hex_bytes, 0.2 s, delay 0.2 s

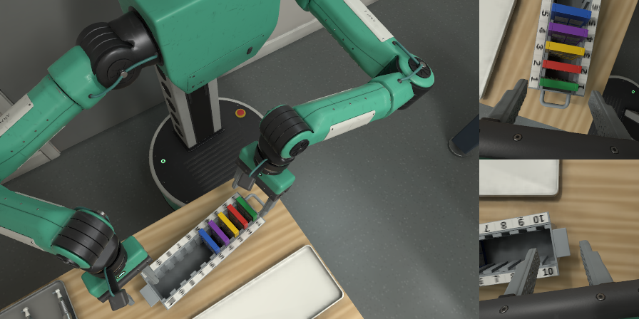R -200 776 89, 24 94 -25, -74 1 -67, 50. L 22 746 272, -27 93 -24, -67 -1 74, 76. Camera 892, 0 90 44, 100 0 0

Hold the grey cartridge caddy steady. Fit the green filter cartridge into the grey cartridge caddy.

7FD7FC8018008008008BA8008008008008008004F4
